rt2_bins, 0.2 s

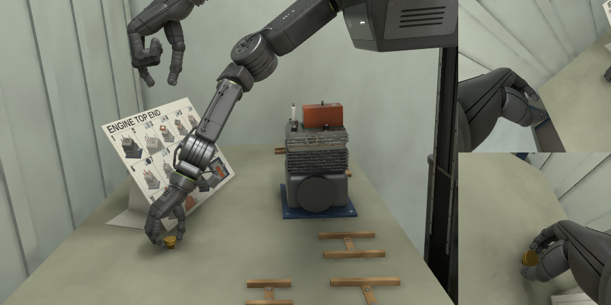R 537 44 764, 0 0 -100, 79 61 0, 31, tips 12 17 104, 17 61 105, 3 61 105, -11 62 102, -23 62 91. L 453 271 1136, 0 0 -100, -100 0 0, 9, tips 13 -24 104, 13 -55 105, 5 -37 62, -8 -34 56, -18 -33 50. Base. Camera 305 837 1184, 10 -96 -27, -99 -8 -8

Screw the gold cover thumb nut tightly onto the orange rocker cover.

0 128 128 128 128 128 128 179 128 130 128 128 125 128 128 125 128 128 125 128 128 125 128 128 128 128 128 128 128 225 128 128 128 128 128 128 128 128 128 128 128 128 128 128 128 128 128 128
